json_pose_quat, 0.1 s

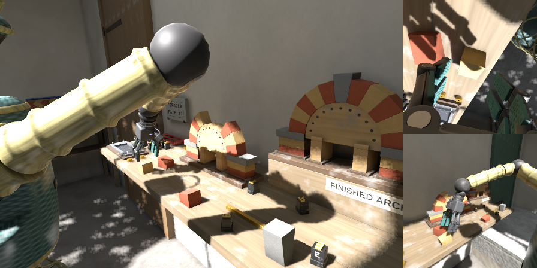R 530 127 939, -6 41 -91, -99 -15 0, 72. Camera 297 -892 1246, 43 87 -23, 89 -46 -7
{"arm": {"position": [0.530, 0.127, 0.939], "rotation": [0.141, -0.740, 0.638, 0.161], "gripper": 0.072}}

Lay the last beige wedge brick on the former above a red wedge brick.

{"arm": {"position": [0.529, 0.133, 0.911], "rotation": [0.140, -0.742, 0.635, 0.162], "gripper": 0.062}}
